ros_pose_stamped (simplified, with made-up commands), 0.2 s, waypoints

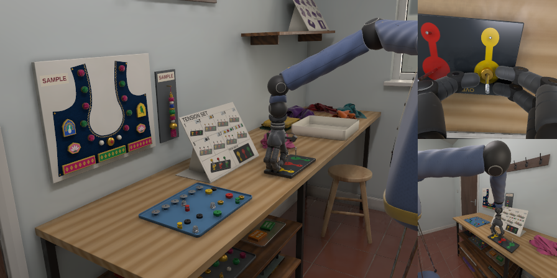R 734 -461 22, 0 0 -100, -4 100 0, 22, tips 0 -24 159, 15 22 161, -15 20 160. Camera 3 915 581, 61 -75 -26, -78 -62 -4
pose: {position: {x: 0.7337, y: -0.4608, z: 0.0218}, orientation: {x: -0.019, y: 1.000, z: 0.000, w: 0.000}}
gripper: {position: 0.0221}
thumb: {thumb_x: 0.0000, thumb_y: -0.0236, thumb_z: 0.1589}
index: {index_x: 0.0152, index_y: 0.0217, index_z: 0.1605}
middle: {middle_x: -0.0152, middle_y: 0.0201, middle_z: 0.1600}

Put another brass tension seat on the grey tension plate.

pose: {position: {x: 0.7340, y: -0.4611, z: 0.0230}, orientation: {x: -0.019, y: 1.000, z: 0.000, w: 0.000}}
thumb: {thumb_x: 0.0000, thumb_y: -0.0233, thumb_z: 0.1590}
index: {index_x: 0.0152, index_y: 0.0213, index_z: 0.1605}
middle: {middle_x: -0.0152, middle_y: 0.0213, middle_z: 0.1600}
